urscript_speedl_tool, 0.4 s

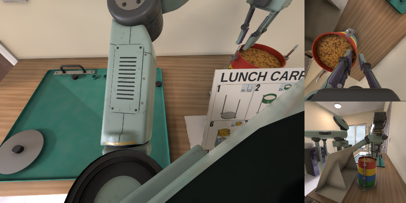R 297 228 398, 2 100 -3, -58 4 81, 20. Base. Head -33 55. Camera 437, 0 82 57, 100 0 0

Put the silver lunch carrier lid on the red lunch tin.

speedl(in_tool([0.136, 0.029, -0.109, -0.02, -0.07, 0.00]), a=5)
rq_move(213)
set_base([0.000, 0.000, 0.000])
set_head([0.00, 0.00])
